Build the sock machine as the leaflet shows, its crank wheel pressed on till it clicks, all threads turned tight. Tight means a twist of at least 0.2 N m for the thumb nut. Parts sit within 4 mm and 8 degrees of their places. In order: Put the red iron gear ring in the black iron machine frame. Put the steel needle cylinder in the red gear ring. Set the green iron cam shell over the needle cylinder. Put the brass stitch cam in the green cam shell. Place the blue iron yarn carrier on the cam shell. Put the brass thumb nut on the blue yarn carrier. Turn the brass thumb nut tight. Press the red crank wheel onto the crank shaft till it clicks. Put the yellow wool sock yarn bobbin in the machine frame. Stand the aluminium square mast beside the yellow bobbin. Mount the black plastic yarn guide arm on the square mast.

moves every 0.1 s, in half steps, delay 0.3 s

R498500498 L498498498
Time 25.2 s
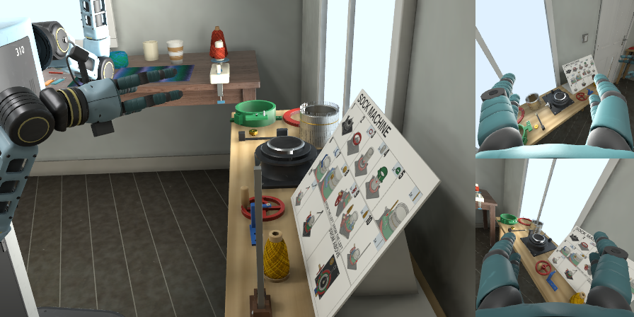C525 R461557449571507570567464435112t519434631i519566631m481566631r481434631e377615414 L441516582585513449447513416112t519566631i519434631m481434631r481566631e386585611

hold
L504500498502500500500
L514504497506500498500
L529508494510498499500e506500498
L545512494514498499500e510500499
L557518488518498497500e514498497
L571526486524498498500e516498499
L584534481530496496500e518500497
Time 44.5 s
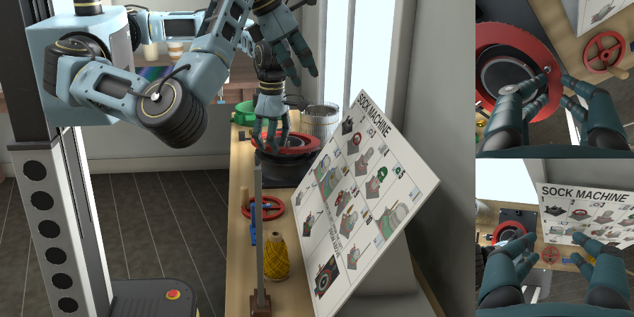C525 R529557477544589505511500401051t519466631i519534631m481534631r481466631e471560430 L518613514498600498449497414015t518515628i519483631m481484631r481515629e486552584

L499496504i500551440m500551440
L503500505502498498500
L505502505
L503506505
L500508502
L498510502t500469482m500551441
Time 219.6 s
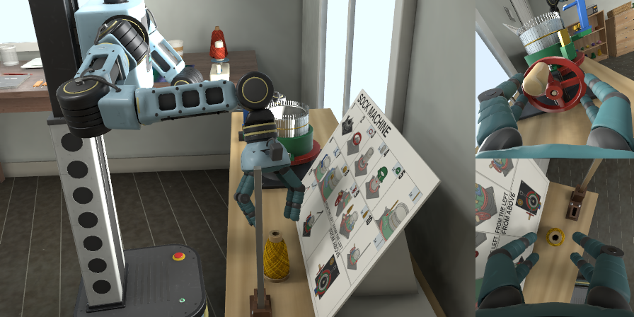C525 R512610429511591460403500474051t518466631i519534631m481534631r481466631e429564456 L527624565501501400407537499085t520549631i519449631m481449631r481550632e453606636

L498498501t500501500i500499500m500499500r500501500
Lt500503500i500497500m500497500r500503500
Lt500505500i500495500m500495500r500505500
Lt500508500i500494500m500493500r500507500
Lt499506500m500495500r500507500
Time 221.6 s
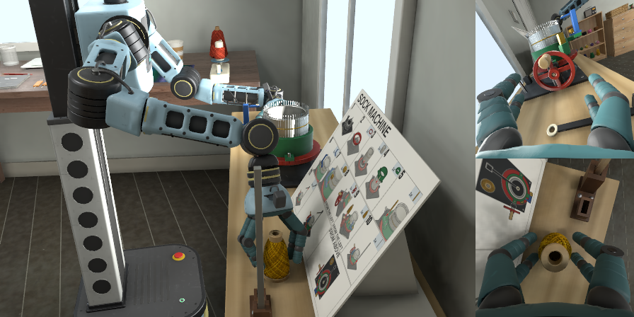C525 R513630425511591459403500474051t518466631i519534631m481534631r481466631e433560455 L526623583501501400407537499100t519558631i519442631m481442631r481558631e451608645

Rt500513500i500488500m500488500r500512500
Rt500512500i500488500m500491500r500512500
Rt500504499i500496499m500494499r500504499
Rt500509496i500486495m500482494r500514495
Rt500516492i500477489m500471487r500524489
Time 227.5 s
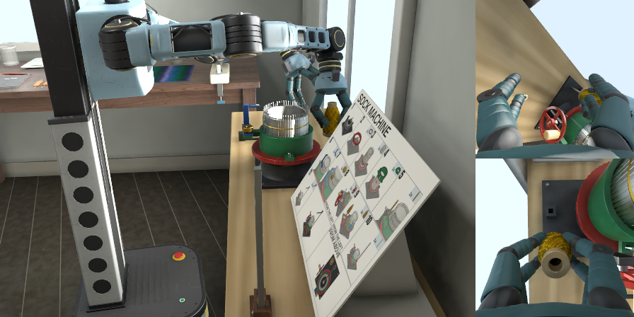C525 R560613549500590457400500500020t519481630i519518630m481522631r481479630e500549526 L552610597539583460550445433100t519558631i519442631m481442631r481558631e470580662

Ri502478490m502471486r502528487 L511500507545546477500
Ri502478490m502471486r502528487 L511502507545546477500
Ri502478491m502471486r502528487 L511500509545548477500
Ri502478491m502471486r502528487 L511502507545546477500
Ri502478491m502471486r502528487 L509502508541544478500
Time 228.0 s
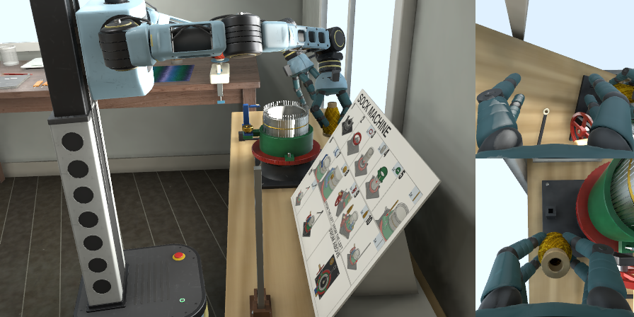C525 R560613549500590457400500500020t519481630i519518630m481522631r481479630e500549526 L555610599542587475515466407100t519558631i519442631m481442631r481558631e474574660

Ri502478491m502471486r502528487 L508502506536538482500
Ri502478491m502471486r502528487 L506500504525526487500
Ri502478491m502471486r502528487
Ri502478491m502471486r502528487
Ri502478491m502470486r502528487
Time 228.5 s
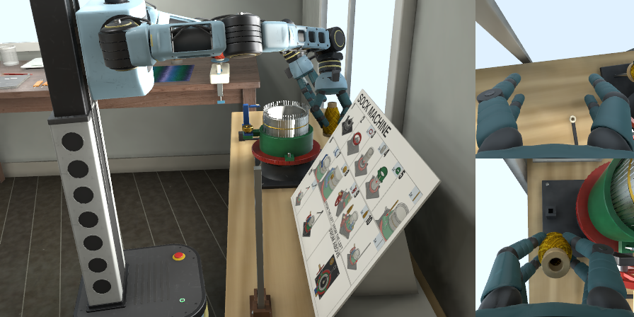C525 R560613549500590457400500500021t519481630i519518630m481522631r481479630e500549526 L558611600549586486481495402100t519558631i519442631m481442631r481558631e475570659

Ri502478491m502470486r502528487
Ri502478491m502470486r502528487
Ri502478491m502470486r502528487
Ri502478491m502470486r502528487
R495498497i502478491m502470486r502528487
Ri502478490m502470485r502528486
Ri502478490m502470485r502528486
Rt499513496i502478491m502470486r502528487
Ri502478491m502470486r502528487
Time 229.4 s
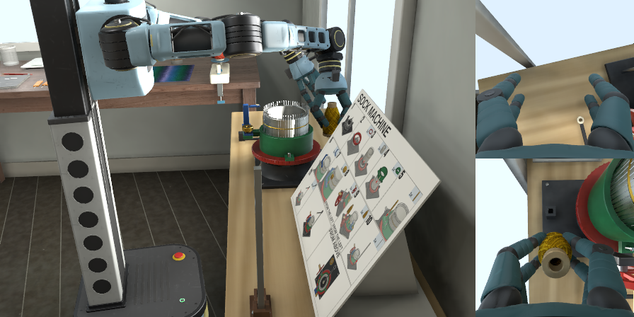C525 R559613549500590457400500500021t519481630i519518630m481522631r481479630e500549526 L559611601550586488477499403100t519558631i519442631m481442631r481558631e475570659

Ri502478491m502470486r502528487
Ri502478490m502470485r502528486
R496500501504500501500t499514495i502478490m502470485r502528486
R496504501509500501500i502478490m502470485r502528486
R496508499514500504500i502478491m502471486r502528487
R495512497516502503500i502478491m502471486r502528487
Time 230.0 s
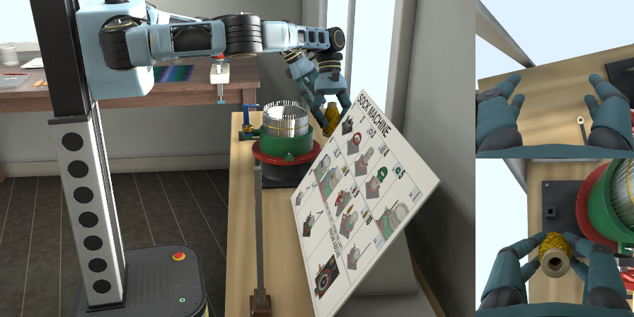C525 R559613549500591458400500500021t519481630i519518630m481522631r481479630e500549526 L559611601550586488477499403100t519558631i519442631m481442631r481558631e475570659

R496512499514502504500i502478491m502470486r502528487
R497510499511500501500i502478490m502470485r502528486
R497508499i502478490m502470485r502528486
R496506501i502478490m502470485r502528486
R496510501i502478490m502471485r502528486
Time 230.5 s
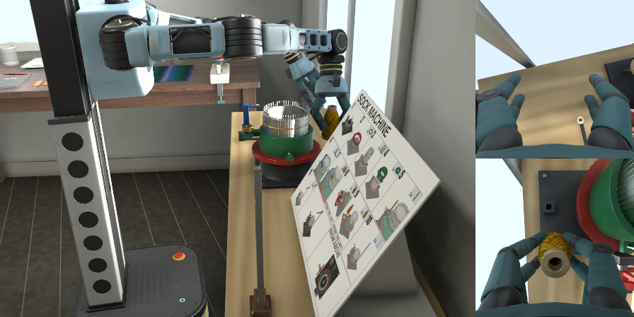C525 R559616549497594466400497501021t519481630i519518630m481522631r481479630e500550522 L559611600550586488477499403100t519558631i519442631m481442631r481558631e475570659

R499510503i502478491m502471486r502528487
R498512501i503478491m502471486r502528486
R496512501i503478491m502471486r502528486
R496512501i503478491m502471486r502528486
R496512501i503478491m502471486r502528486
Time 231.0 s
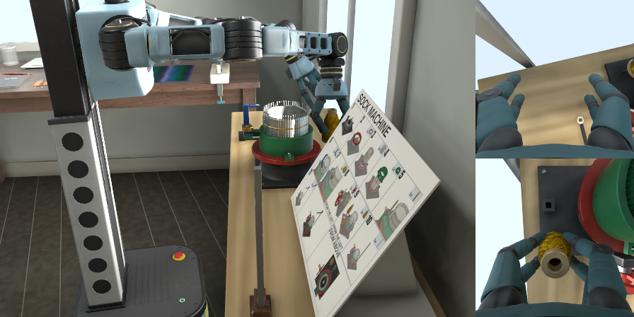C525 R559618549498594467400498500021t519481630i519518630m481521630r481479630e500551522 L559611600550586488477499403100t519558631i519442631m481442631r481558631e475570659

R498512501i503478491m502471486r502528486
R496512501i503478491m502471486r502528486
R496512501i503478491m502471486r502528486
R496514501i503478491m502471486r503528486
R498514501i503478491m503471486r503528486
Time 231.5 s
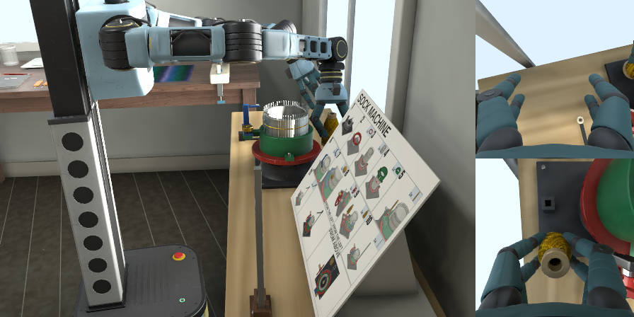C525 R559621549498594467400497500021t519481630i519518630m481521630r481479630e500552522 L559611600550586488477499403100t519558631i519442631m481442631r481558631e475570659

R498514501i503478491m503471486r503528486
R498512501i503478491m503471486r503528486
R496512501i503478491m503471486r503528486
R496512501i503478491m503471486r503528486
R496512501i503478491m503471486r503528486
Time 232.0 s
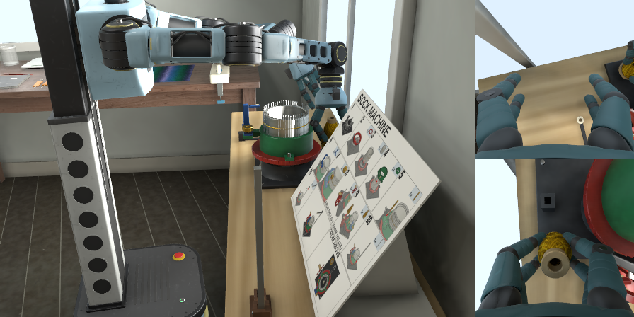C525 R559624549498594467400498500021t519481630i519518630m481521630r481479630e500554523 L559611600550586488477499403100t519558631i519442631m481442631r481558631e475570659

R496512501i503478491m503471486r503528486
R498514501i503478491m503471486r503528486
R498514501i503478491m503471486r503528486
R496514501i503478491m503471486r503528486
R496510501i503478491m503471486r503528486
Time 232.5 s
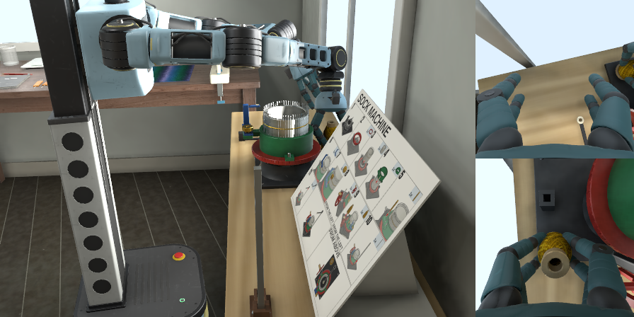C525 R559627549498594467400498500021t519481630i519518630m481521630r481479630e500555523 L559611600550586488477499403100t519558631i519442631m481442631r481558631e475570659

R498498501t499513496i503478491m503471486r503528486
R498498501i503478491m503471486r503528486
Ri503478491m503471486r503528486
Ri503478491m503471486r503528486
Ri503478491m503471486r503528486
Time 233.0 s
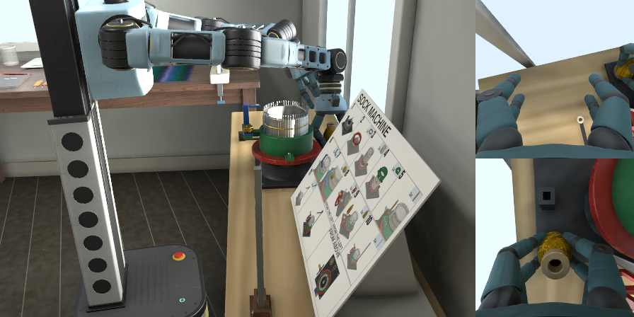C525 R559628549498594467400498500021t519481630i519518630m481521630r481479630e500556524 L559611601550586488477499403100t519558631i519442631m481442631r481558631e475570659

Ri503478491m503471486r503528486
Ri503479492m502472487r502527487
Rt499506498i501490497m501486495r501514495
Rt500499500i500501500m500501500r500499500
Rt500498500i500502500m500502500r500498500
Rt500496500i500504500m500504500r500496500
Rt500490500i500510500m500508500r500491500
Rt500488500i500512500m500510500r500489500
Ri500509500m500505500r500494500
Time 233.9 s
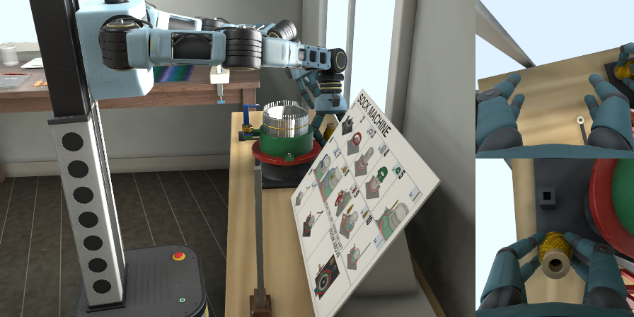C525 R559628549498594467400498500026t519479630i519521630m481524631r481476630e500556524 L559611600550586488477499403100t519558631i519442631m481442631r481558631e475570659

R496498499t500497501i500504501
Rr500501501
hold
hold
hold
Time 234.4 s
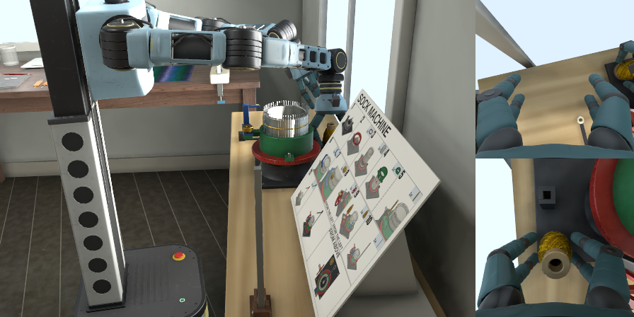C525 R559628549498595467400498500047t519468631i519532631m481532631r481469631e500556524 L559611601550586488477499403100t519558631i519442631m481442631r481558631e475570659

R497470505 L516480497499486498500
R499442509 L532462494499474496500
R500416513 L543452490500466494500
R499410511t500505500i500495500m500495501r500505500 L539454491500468494500
R499408511m500490501 L525468494500478494500
R499404511t500505500i500495500m500495501r500506500
R496388508t500506500i500494500m500494500r500506500
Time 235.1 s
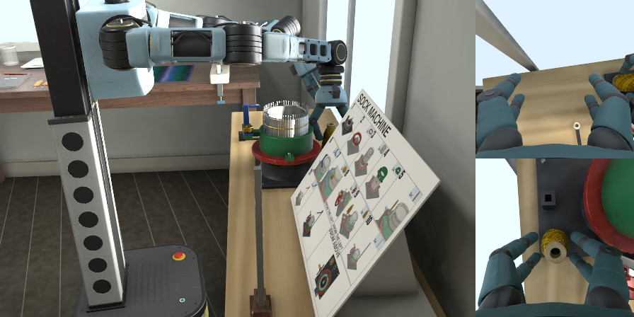C525 R559619551498595468400498500047t519468631i519531631m481531631r481469631e500551523 L564605600553585494491499400100t519558631i519442631m481442631r481558631e478566652

R492372496498498501500t500506500i500494500
R479376463496490499500t500505499i500492498m500491498r500508498
R462396424494480496500t500513495i500479492m500478492r500521492
R446428387494470494500t499500500i500499500m500500499r500501500
R437454365494464494500m500506501r500495501
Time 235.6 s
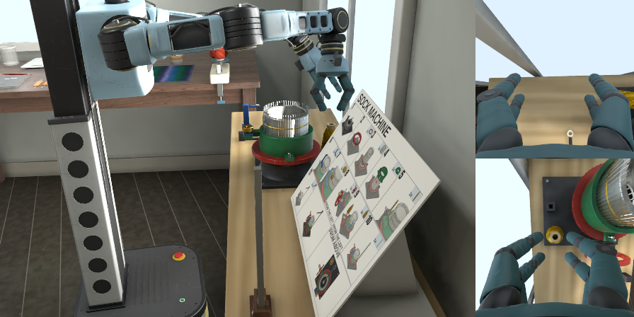C525 R560596552498594467400498499029t519478631i519523631m481523631r481477631e499540521 L567602599555583498498499400100t519558631i519442631m481442631r481558631e479564650

R432470356492460494500t500494502r500490503
R431476354491460492500
R431478354489460493500m500502501
R431478354491460492500
R431478354489460493500i500501500
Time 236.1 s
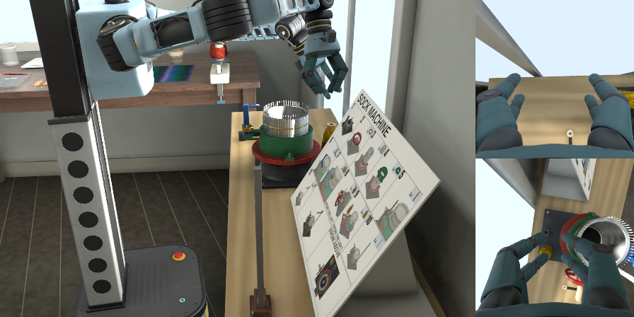C525 R549583528511593464403503477025t518479631i519520631m481520630r481480630e488533489 L567602599555583498498499400100t519558631i519442631m481442631r481558631e479565650

R429480355491460492500
R429480355491460492500
R432480356491460492500
R432478356489460493500
R431478354489460493500e356594465
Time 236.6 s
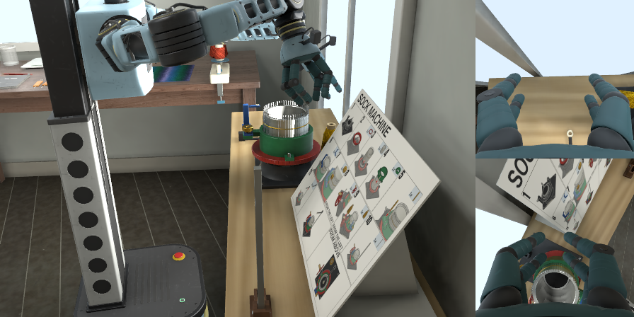C525 R536578497528589465414507449027t519478631i519521631m481522631r481479631e462542463 L567602599555583498498499400100t519558631i519442631m481442631r481558631e479565650

R431478354489460491500
R431480354491460490500
R431480354491460490500
R430478352489462491500e409568519
R432478352489462491500e429554521
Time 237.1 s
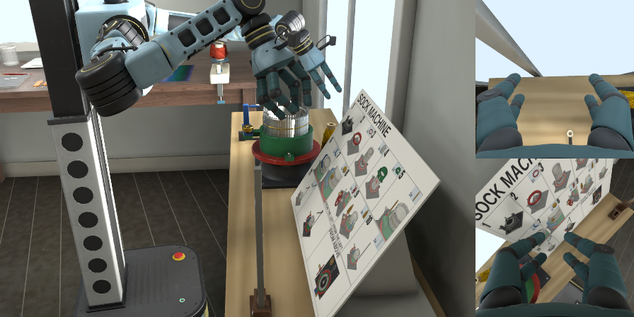C525 R523574467543585470433508426027t519478631i519521631m481522631r481479631e433560455 L567602599555583498498499400100t519558631i519442631m481442631r481558631e479564650

R433478354489462491500e452544520
R433478354491460490500e469528514
R431476354491460490500e487512506
R433476354491460490500e501494497
R433476354491462490500e518478490
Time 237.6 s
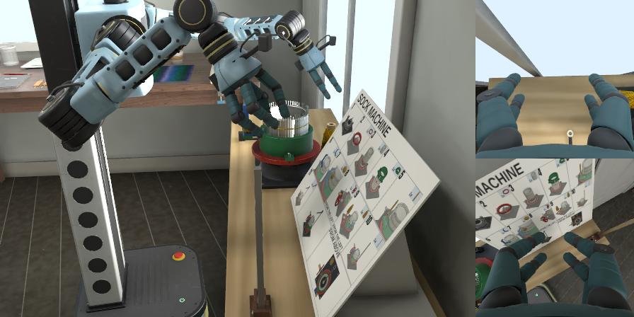C525 R509569437556580480457507410027t519478631i519521631m481522631r481479631e418572459 L567602599555583498498499400100t519558631i519442631m481442631r481558631e479564650

R433480354489462491500e532462483
R435492359489464491500e546450479
R448536387491470492500
R464580421494478494500
R480602458
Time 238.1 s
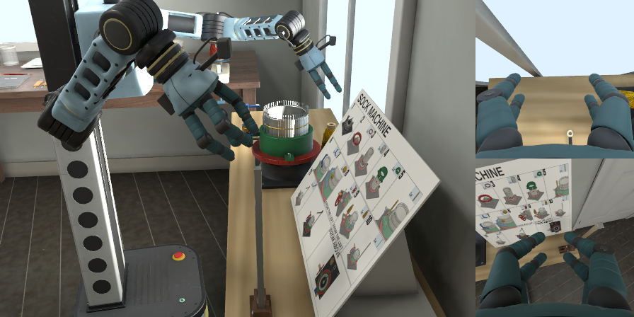C525 R496565406565575493485504401027t519478631i519522631m481522631r481479631e422567457 L567602599555583498498499400100t519558631i519442631m481442631r481558631e479565650

R488594483
R494560496
hold
R499508503
hold
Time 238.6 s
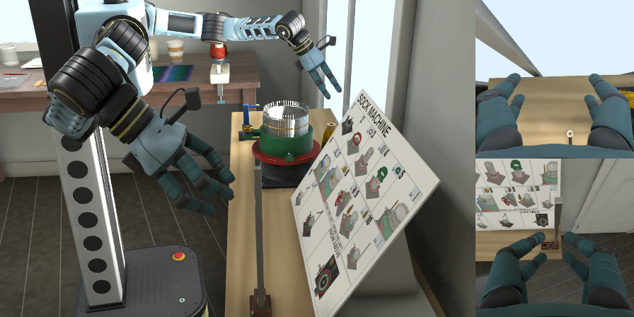C525 R490580393568573500498501400027t519478631i519522631m481522631r481479631e421569458 L567602599555583498498499400100t519558631i519442631m481442631r481558631e479565650

hold
hold
hold
hold
R499496503e506502500
Re506502500
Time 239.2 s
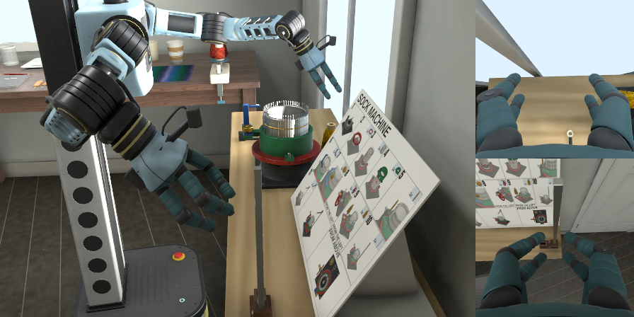C525 R490583393568573499498501400027t519478631i519522631m481522631r481479631e421569458 L567602599555583498498499400100t519558631i519442631m481442631r481558631e479565650

hold
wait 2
R518508498501496504500
R539518496504492507500
R551532496504492507500
R550540498
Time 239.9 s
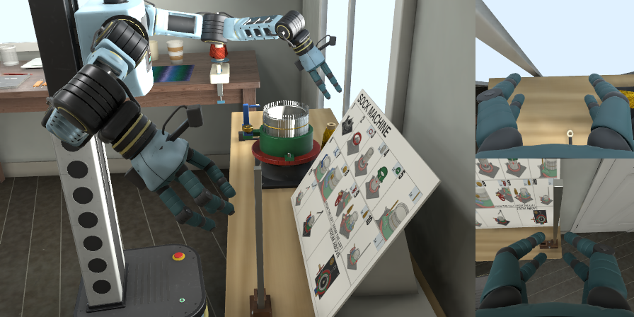C525 R491583393568573499498501400027t519478631i519522631m481522631r481479631e422569458 L567602599555583498498499400100t519558631i519442631m481442631r481558631e479565650

R537538503
R524528503
R511514503
hold
hold
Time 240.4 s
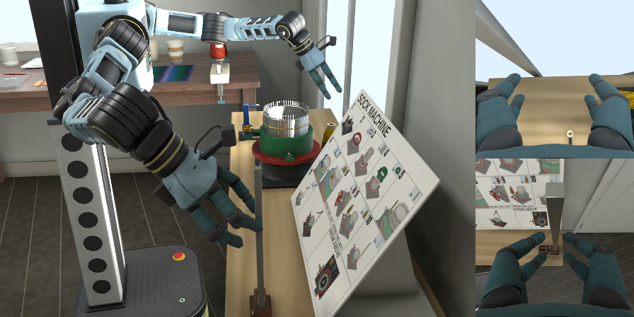C525 R500590392566575504502503400027t519478631i519522631m481522631r481479631e428566456 L567602599555583498498499400100t519558631i519442631m481442631r481558631e479565650

Rt500504500i500495500m500495500r500504500
hold
Rt500504500i500495500m500495500
Rt500504500i500495500m500495500r500504500
Rt500504500i500495500m500495500r500504500
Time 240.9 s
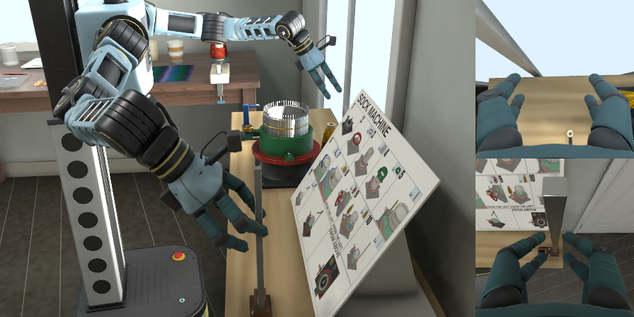C525 R501591392566575503502503400021t519481631i519519631m481519631r481481631e429566456 L567602599555583498498499400100t519558631i519442631m481442631r481558631e479565650

Rt500504500i500495500m500495500r500504500
Rt500504500i500495500m500495500r500504500
Rt500504500i500495500m500495500r500504500
Rt500504500i500495500m500495500r500504500
Rt500499500i500500499m500495500r500504500
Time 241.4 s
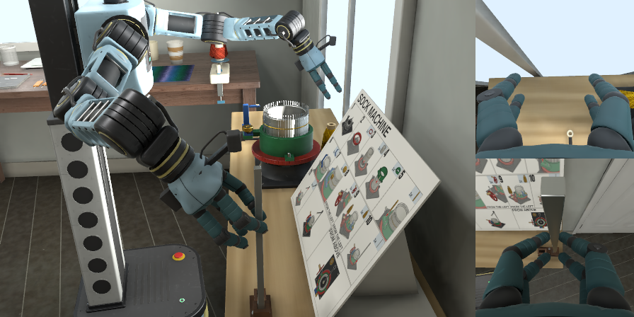C525 R501591392566575503502503400009t519487631i519512631m481512631r481486631e429566456 L567602599555583498498499400100t519558631i519442631m481442631r481558631e479565650

Ri500500499m500495500r500504500
Rr500504500
Rr500504501
Rr500505500
Rt500505498i500493497m500492496r500506497
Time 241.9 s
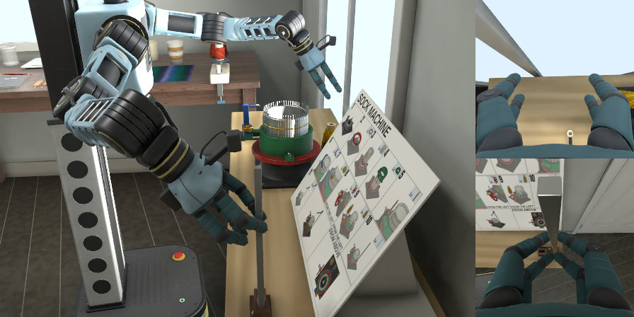C525 R501591392566575503502503400009t519486631i519512631m481506631r481491631e429566456 L567602599555583498498499400100t519558631i519442631m481442631r481558631e479565650

Rt500509496i500486494m500485492r500512493
Rt500512495i500482492m500480489r500517490
Rm500482490
R497498503
hold
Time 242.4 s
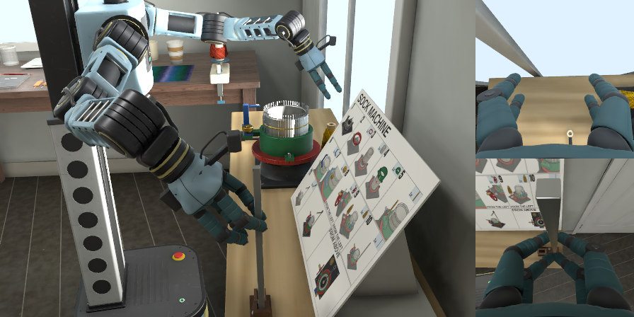C525 R501591392566575503502503400005t519488630i519509630m481504631r481493631e429566456 L567602599555583498498499400100t519558631i519442631m481442631r481558631e479565650

hold
R499474503
R501450502e520484496
R501430502
R497424505
R494426521
R490428539
